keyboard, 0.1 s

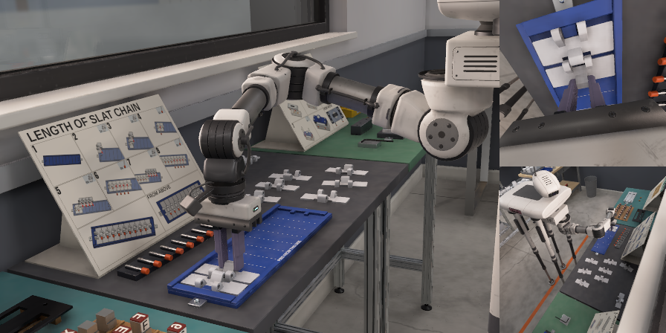R -57 449 961, 0 100 1, -88 0 47, 20. Base. Camera 477, -1 28 96, 100 5 0

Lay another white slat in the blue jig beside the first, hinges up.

> s1 x11
